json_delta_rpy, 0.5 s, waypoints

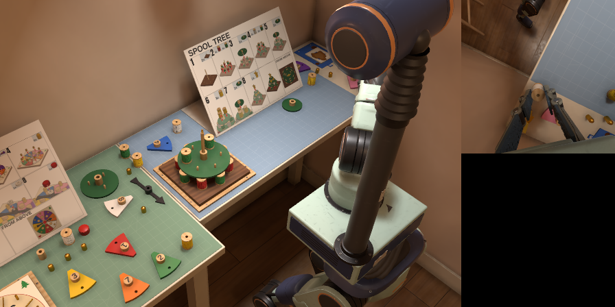R 368 -516 44, 0 1 -100, 73 69 0, 29. Base. Camera -401 780 1125, 54 -46 -70, -65 -76 0

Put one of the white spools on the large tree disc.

{"arm": {"position": {"x": 9.8, "y": 57.5, "z": 50.0}, "rotation": {"roll": 0.1, "pitch": -0.1, "yaw": 0.1}, "grip": 0.17}, "base": {"forward": 0.1, "left": 0.6, "turn_left": 0.0}}
